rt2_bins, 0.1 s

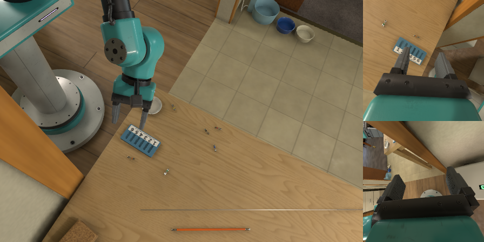R 393 -382 143, 73 40 -56, 18 -90 -41, 94. L 686 -37 98, 26 -60 -76, -88 -47 7, 58. Camera 928 -232 767, -19 38 -91, 79 61 9

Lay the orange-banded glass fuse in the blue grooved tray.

0 128 128 128 128 128 128 0 139 116 123 131 126 122 98
